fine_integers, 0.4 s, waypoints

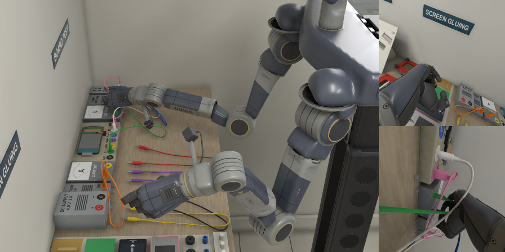R 639 -436 61, 21 -88 -44, 97 23 0, 0, tips 17 36 106, 18 56 108, 7 45 63, -10 43 56, -22 42 51. L 514 296 243, 50 -63 -59, -78 -62 0, 14, tips 17 -27 106, 17 -68 108, 6 -44 74, -10 -40 66, -21 -39 60. Base. Camera 430 1170 999, -3 -83 -55, -100 3 1
63856,-43606,6142,13261,16653,-8243,0,1712,3626,10583,1844,5630,10828,660,4468,6254,-1011,4327,5584,-2183,4177,5114,51359,29562,24317,22471,-10872,11370,1429,1707,-2651,10641,1731,-6785,10775,639,-4375,7433,-992,-3994,6607,-2142,-3880,5967,0,0,0

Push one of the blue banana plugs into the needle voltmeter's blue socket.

63782,-43521,5810,13270,16654,-8240,0,1921,5009,9875,2153,4307,10004,662,4440,6267,-1003,4288,5574,-2121,4098,5149,51386,29531,24313,22470,-10870,11365,1436,1639,-2676,10655,1764,-6756,10750,636,-4378,7446,-994,-3998,6622,-2122,-3880,5969,3,-11,2
